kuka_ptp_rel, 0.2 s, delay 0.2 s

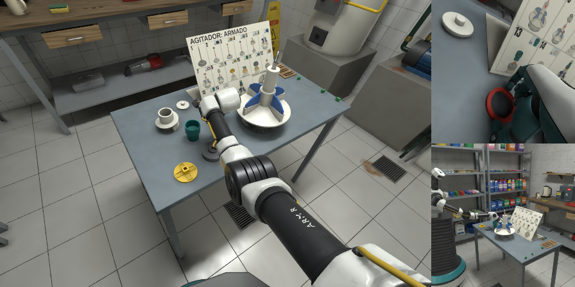R joints 60 0 36 -9 -50 16, 745 -254 4, 5 0 -100, 98 -21 5, 36, tips 15 12 112, 15 81 114, 6 44 68, -10 41 61, -21 40 55. Torso joints 235. Base. Head -18 42. Camera 136 -28 607, 61 -23 -76, -31 -95 4

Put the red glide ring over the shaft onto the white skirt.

PTP_REL {A1 0.27, A2 0.02, A3 0.08, A4 0.27, A5 -0.79, A6 -0.19}
GRIP(38.3)
SET_thumb({thumb_x 0.0, thumb_y -2.0, thumb_z 1.7})
SET_index({index_x 0.0, index_y 2.1, index_z 3.0})
